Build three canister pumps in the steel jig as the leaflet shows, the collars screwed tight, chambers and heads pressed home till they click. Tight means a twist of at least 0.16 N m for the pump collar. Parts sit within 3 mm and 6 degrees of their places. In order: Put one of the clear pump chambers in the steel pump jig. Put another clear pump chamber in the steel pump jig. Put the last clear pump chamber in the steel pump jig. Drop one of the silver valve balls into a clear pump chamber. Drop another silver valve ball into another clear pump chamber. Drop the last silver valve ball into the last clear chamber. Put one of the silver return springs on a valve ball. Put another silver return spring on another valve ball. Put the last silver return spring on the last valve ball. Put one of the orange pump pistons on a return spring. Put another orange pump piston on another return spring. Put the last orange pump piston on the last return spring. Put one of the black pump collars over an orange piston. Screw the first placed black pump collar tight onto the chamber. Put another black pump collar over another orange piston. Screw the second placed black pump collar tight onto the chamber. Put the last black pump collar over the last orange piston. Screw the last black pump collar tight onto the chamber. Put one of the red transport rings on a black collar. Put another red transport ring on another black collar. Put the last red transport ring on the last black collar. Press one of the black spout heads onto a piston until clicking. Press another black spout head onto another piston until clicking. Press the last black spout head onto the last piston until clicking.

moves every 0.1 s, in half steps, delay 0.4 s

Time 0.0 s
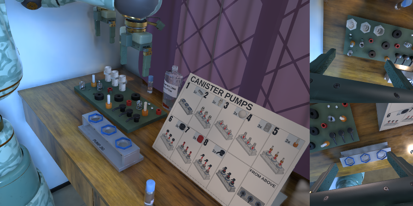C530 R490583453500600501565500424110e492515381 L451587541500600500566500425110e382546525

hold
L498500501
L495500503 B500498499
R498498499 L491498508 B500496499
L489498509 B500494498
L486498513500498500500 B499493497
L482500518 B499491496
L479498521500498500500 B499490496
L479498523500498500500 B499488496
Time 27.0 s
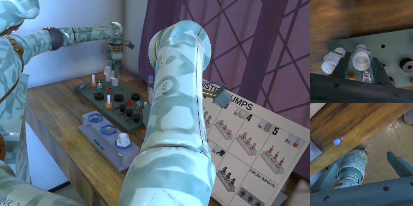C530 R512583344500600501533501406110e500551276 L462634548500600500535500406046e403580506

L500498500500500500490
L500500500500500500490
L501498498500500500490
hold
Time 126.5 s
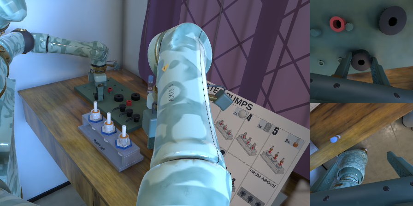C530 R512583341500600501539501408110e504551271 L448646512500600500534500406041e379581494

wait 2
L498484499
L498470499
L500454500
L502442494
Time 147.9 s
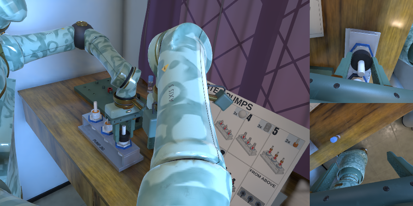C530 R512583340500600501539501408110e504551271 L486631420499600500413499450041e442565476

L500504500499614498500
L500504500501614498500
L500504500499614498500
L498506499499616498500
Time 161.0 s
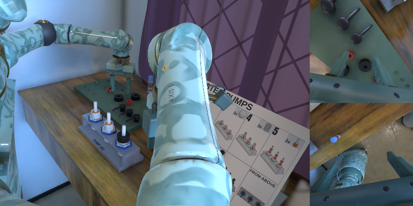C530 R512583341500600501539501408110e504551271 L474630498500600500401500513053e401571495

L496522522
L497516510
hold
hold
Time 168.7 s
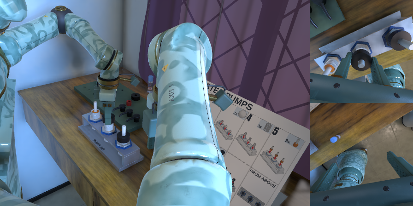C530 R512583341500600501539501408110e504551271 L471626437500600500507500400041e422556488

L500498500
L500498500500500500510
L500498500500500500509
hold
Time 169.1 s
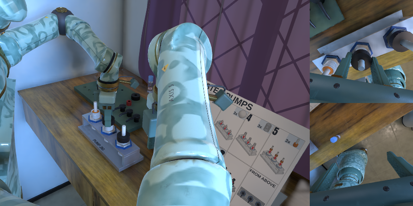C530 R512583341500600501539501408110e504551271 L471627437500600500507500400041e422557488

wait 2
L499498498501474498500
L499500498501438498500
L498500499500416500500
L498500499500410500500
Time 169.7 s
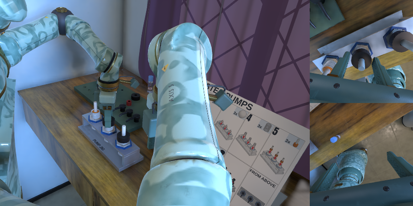C530 R512583341500600501539501408110e504551271 L471627437500600500507500400050e422557488

L500498500500410500500
L500498500500410500500
L498498499500410500500
L498498499500412500485
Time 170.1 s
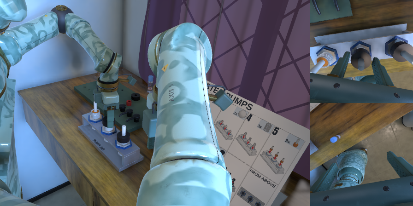C530 R512583341500600501539501408110e504551271 L471627437500600500549500413050e423554487

L498498499500438500500
L500500500500472500500
L500500500500492500500
L500504500500498500494
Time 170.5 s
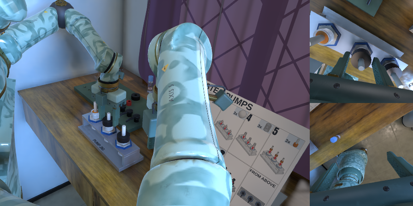C530 R512583341500600501539500408110e504551271 L471627437500600500588500453050e423550486

hold
L498504499500500500500
hold
L498506499499502502500
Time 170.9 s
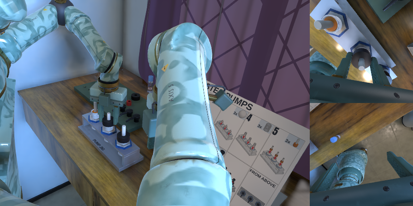C530 R512583340500600501539501408110e504551271 L471627436500600500598500479040e424548485

L498506499499532502500
L498506499500574500500
L498504499499602502500
L499504502499610502500
L499504502500612500500
L500506500500612500500
L500506500500612500500
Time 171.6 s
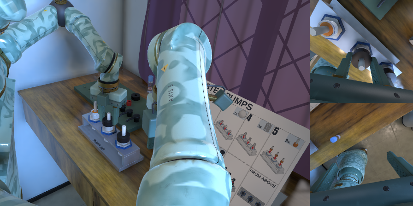C530 R512583341500600501539501408110e504551271 L471627436500600501586501448040e423551486

L500504500500610500500
L500504500500610500500
L500504500500610500500
L498504499500612500500
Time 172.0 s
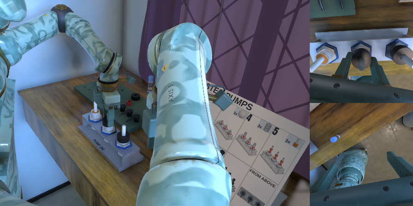C530 R512583340500600501539501408110e504551271 L471627437500600501533501406040e423555487

L498504499500612500500
L498506499500610500500
L498506499500610500500
L498504499500612500500
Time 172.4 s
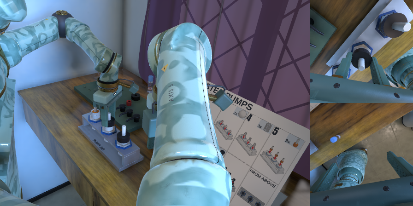C530 R512583341500600501539501408110e504551271 L471627437500600501448501414040e422562489

L498504499502612501500
L498504499501612498500
L498506499500612500500
L498504499500612500500
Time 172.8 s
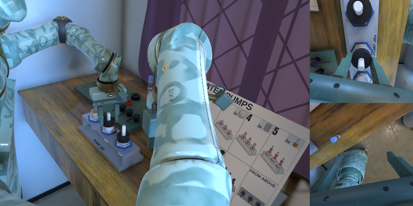C530 R512583340500600501539501408110e504551271 L471628437501600500406501466040e421566489

L498504499500610500500
L498506499500610500500
L498506499500612500500
L498504499500612500500
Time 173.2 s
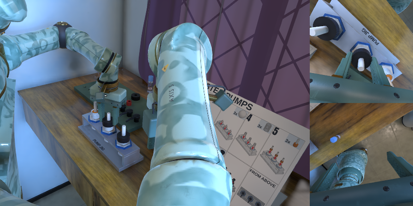C530 R512583340500600501539501408110e504551271 L471628437501600500410501543040e421571489

L498504499500610500500
L498506499502610501500
L498504501502610501500
L498504501500580500500
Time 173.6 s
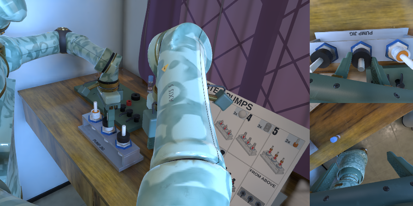C530 R512583340500600501539501408110e504551271 L471628437500600500467501594040e421576489

L498504501500538500500
hold
hold
L498504501502502501510
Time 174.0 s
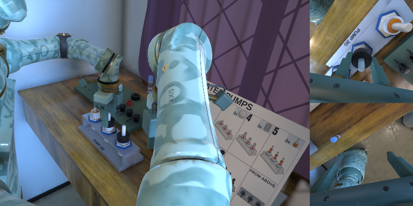C530 R512583340500600501539501408110e504551271 L471628437500600500543500590040e421581489

hold
L500502500500500500500
L500498500500468500500
L500498500500422500500
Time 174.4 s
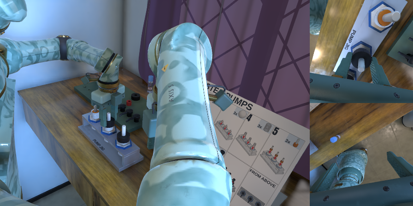C530 R512583340500600501539501408110e504551271 L471628437500600500557500582041e421582488

L498500499500392500500
L498500499500384500500
L498498499500386500500
L500498500502384501500
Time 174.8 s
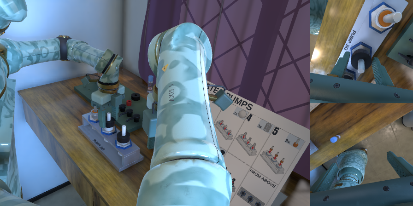C530 R512583341500600501539501408110e504551271 L471629437499600500551500586050e421582488

L500498500502384501500
L500500500500384500500
L498500499500386500500
L498498499500386500500
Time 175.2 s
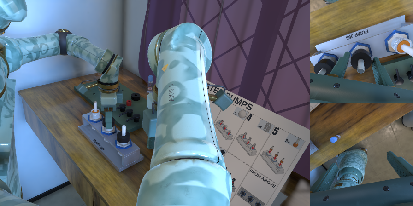C530 R512583341500600501539500408110e504551271 L471629437500600500463500593050e422575489

L499498498500384500500
L498498499500384500500
L498500499502384501500
L500500500502384501500
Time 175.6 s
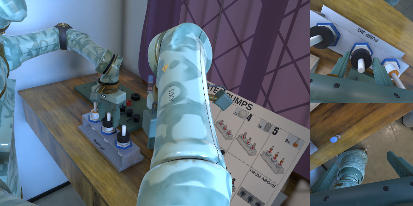C530 R512583341500600501539500408110e504551271 L471629437500600500411500545050e422571489

L500498500500384500500
L500498500500384500500
L498498499500384500500
L498500499500384500500
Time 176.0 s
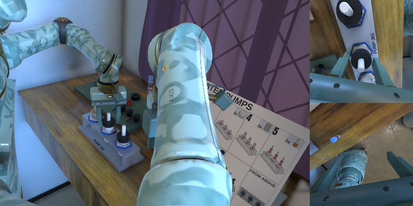C530 R512583341500600501539500408110e504551271 L471629437500600500407500463050e422565489

L498500499500384500500
L498498499500384500500
L498498499502384501500
L498498499502386501485
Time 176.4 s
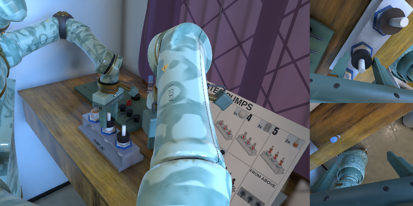C530 R512583341500600501539500408110e504551271 L471629437500600500474500403050e422559488

L500500500502418501500
L499498502500460500500
L499500502
L500502500500500500493
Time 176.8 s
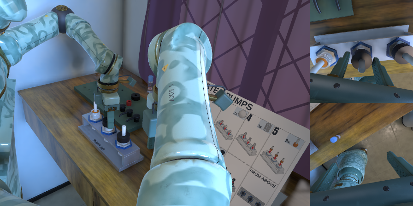C530 R512583341500600501539500408110e504551271 L471629437499600501546501411050e423555487

L500504500500502500504
L500506500
hold
hold
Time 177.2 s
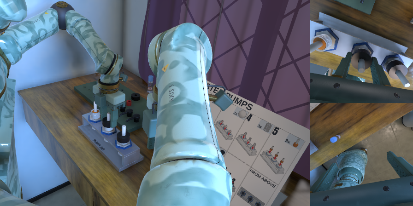C530 R512583340500600501539501408110e504551271 L471629437499600500576501435041e424552486

L499506502500534500500
L499504502500580500500
L500506500500608500500
L500506500500616500500
L500504500500618500500
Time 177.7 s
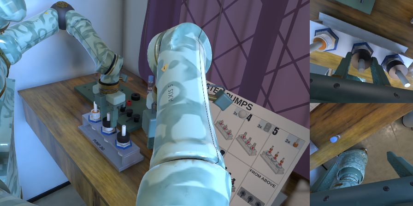C530 R512583340500600501539501408110e504551271 L471629437499600500574501433041e424552486

L500504500498620499500
L500506500498618499500
L498506499498618499500
L498504499498620499500
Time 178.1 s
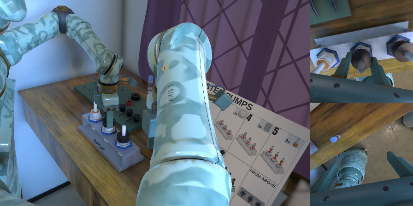C530 R512583340500600501539501408110e504551271 L471629437499600501520501402041e423556487

L498504499498620499500
L498506499500620500500
L498506499500618500500
L498504499500618500500
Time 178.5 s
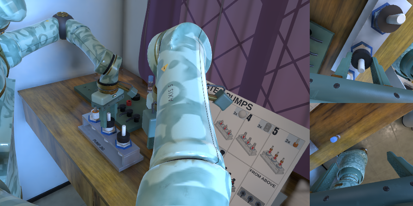C530 R512583340500600501539501408110e504551271 L471629437500600501440501420041e422562488

L499504498500620500500
L499506498500618500500
L498506499500618500500
L498504499500620500500
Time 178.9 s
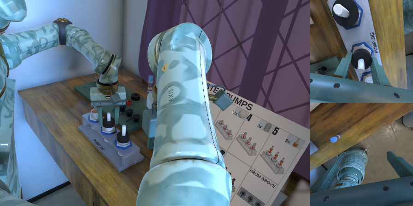C530 R512583340500600501539501408110e504551271 L471629437501600500400501491041e421568489

L498504499500618500500
L498506499500618500500
L498506499500618500500
L498504499500620500500
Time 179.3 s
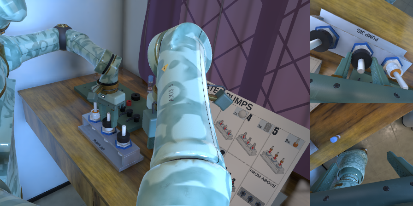C530 R512583340500600501539501408110e504551271 L471629437501600500434501575041e421574490

L496504499500618500500
L496504499500586500500
L498504499499540502500
hold
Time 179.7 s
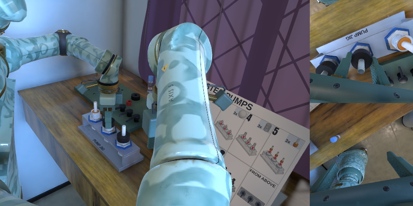C530 R512583340500600501539501408110e504551271 L471629437500600499512501599041e421579489

hold
L498504499500500500510
L498504499500500500509
hold
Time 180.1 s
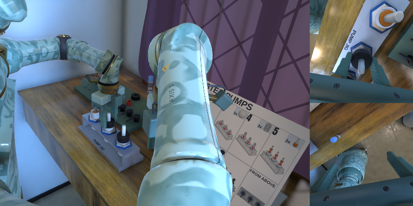C530 R512583340500600501539501408110e504551271 L471629437499600499556501583041e421582489

L498498499500468500500
L498498499500422500500
L498500501499394502500
L500500500499386502500
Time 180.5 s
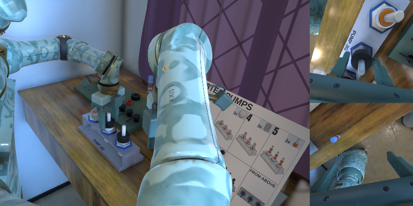C530 R512583341500600501539501408110e504551271 L471630437499600499556501583050e421582489

L500498500501386502500
L498498499501384502500
L498498499502384501500
L498500499502384501500
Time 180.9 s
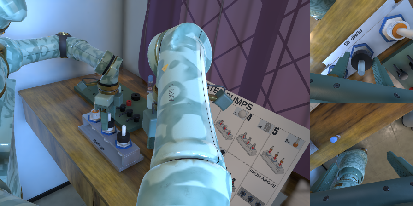C530 R512583341500600501539501408110e504551271 L471630437499600499514501599050e421579489

L500500500500384500500
L500498500499384502500
L500498500499384502500
L498498499501384502500
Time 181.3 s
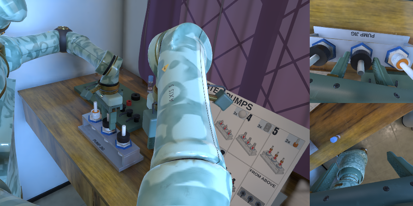C530 R512583341500600501539500408110e504551271 L471630437499600499436500577050e421574489

L498498499501386502500
L499498498501384502500
L500500500500384500500
L500500500500384500500
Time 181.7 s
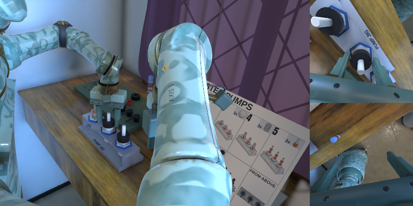C530 R512583341500600501539500408110e504551271 L471630437499600498400499493050e421567489

L498498499499384502500
L498498499501384502500
L500500500501384502500
L500500500502386501500
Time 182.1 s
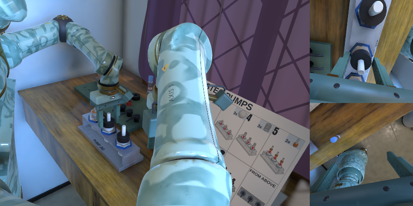C530 R512583341500600501539501408110e504551271 L471630437500600499430499429050e422564489

L500498500502386501500
L498498499500386500485
L498498499500416500500
L498500499500462500500
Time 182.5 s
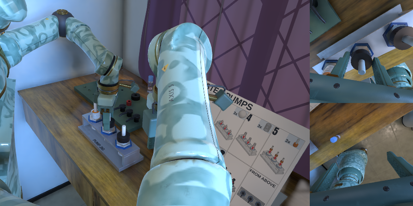C530 R512583340500600501539500408110e504551271 L471630437499600499507499400050e423558488

L498500499500490500500
L498504501500498500493
L498504499500500500504
hold
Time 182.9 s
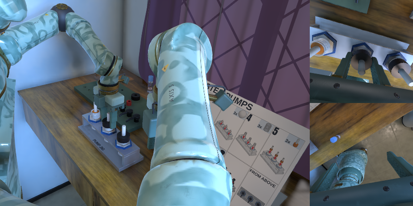C530 R512583340500600501539501408110e504551271 L471630437500600500575500433041e423553487

hold
L498506499500502500500
L498506499500534500500
L498506499498580499500
L498506499498608499500
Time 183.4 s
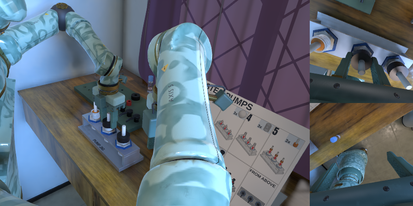C530 R512583341500600501539501408110e504551271 L471630437500600500576500435041e423553487

L498504499498616499500
L498504499498618499500
L498504499498618499500
L500504500498618499500
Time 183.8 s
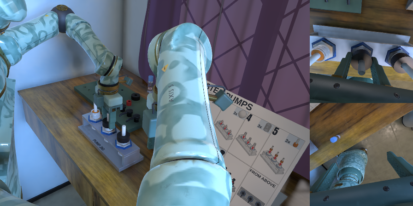C530 R512583341500600501539501408110e504551271 L471630437500600500548500412041e423555487

L500504500498618499500
L500504500499618498500
L500506500499618498500
L498506499501618498500
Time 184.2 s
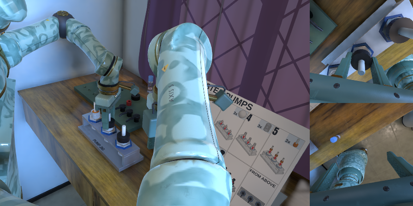C530 R512583340500600501539501408110e504551271 L471630437499600500458500409041e423562488

L498506499501618498500
L500504500498618499500
L500504500498618499500
L498504499499618498500
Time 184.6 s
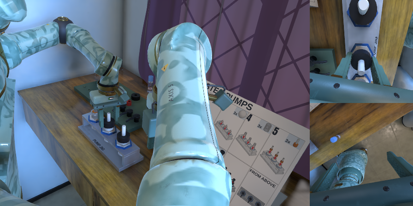C530 R512583340500600501539501408110e504551271 L471630437500600500408500461041e422566489

L498506499499618498500
L498504499498618499500
L498504499498618499500
L498504499498618499500
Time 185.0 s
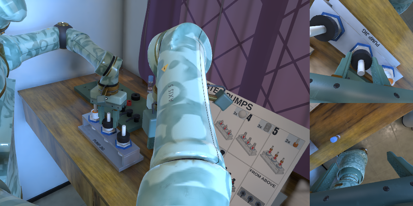C530 R512583340500600501539501408110e504551271 L471630437500600500409500542041e422571489

L498506499498618499500
L498506499498620499500
L498506499496618499500
L498506499498584499500
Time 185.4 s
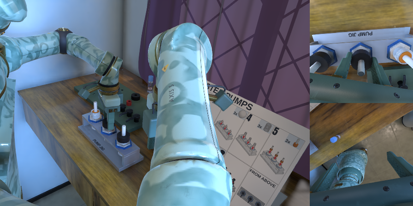C530 R512583340500600501539501408110e504551271 L471631437500600500470500595041e421576489

L498504499498540501500
hold
hold
L498504499498500501510
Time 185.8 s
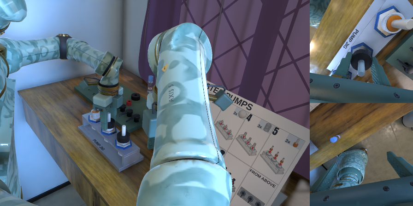C530 R512583340500600501539501408110e504551271 L471631437500600500549501587041e421581489

L498504499498500499509
L500502500500500500500
L498500499500468500500
L498498499499422502500
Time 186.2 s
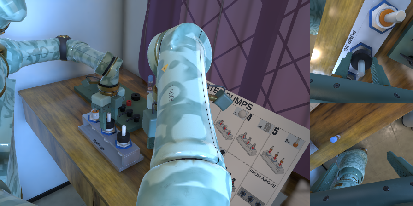C530 R512583340500600501539501408110e504551271 L471631437499600499556501583051e421582489

L498498499499394502500
L500498500501386502500
L500500500501384502500
L500500500502384501500
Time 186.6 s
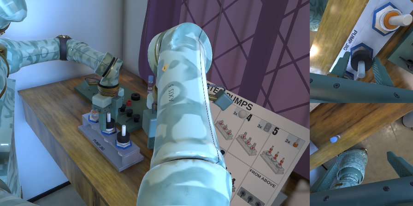C530 R512583341500600501539501408110e504551271 L471631437499600499533501594050e421581489

L498500499502384501500
L498498499501384502500
L498498499499384502500
L500498500502384501500
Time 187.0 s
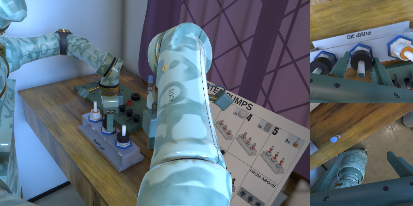C530 R512583341500600501539500408110e504551271 L471632437499600499453500588050e421576489

L500498500502384501500
L500498500501384502500
L498500499499384502500
L498500499499384502500
